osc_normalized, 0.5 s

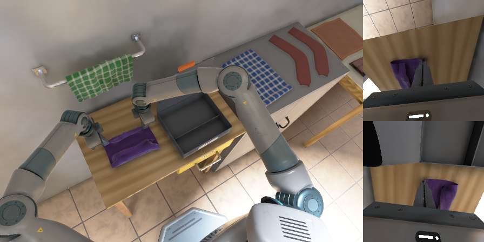R 665 12 39, 0 0 -100, -100 4 0, 2. L 673 202 41, -1 -22 -97, 100 -4 0, 2. Base. Camera 200 199 1054, 35 -31 -89, -51 -85 9

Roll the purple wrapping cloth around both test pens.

[-0.428, 0.020, 0.253, 0.000, 0.000, 0.000, 0.95, -0.432, 0.015, 0.241, 0.000, 0.000, 0.000, 0.95, 0.000, 0.000, 0.000]
